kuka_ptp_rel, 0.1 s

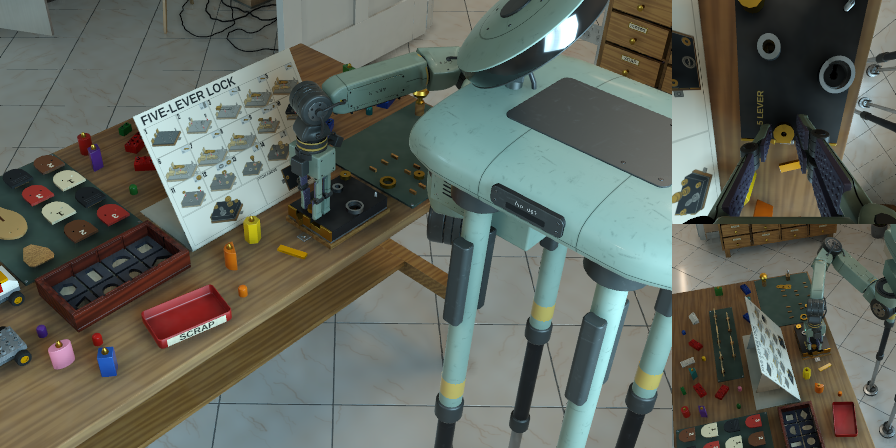R joints 61 109 -79 130 -68 86 156, 571 49 865, 0 0 -100, -100 -7 0, 31. Torso joints 581. Base. Camera -488 1015 1960, 56 -54 -63, -70 -71 0

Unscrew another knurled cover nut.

PTP_REL {A1 0.01, A2 0.01, A3 0.06, A4 0.05, A5 0.01, A6 0.02, A7 -0.12}
GRIP(13.7)
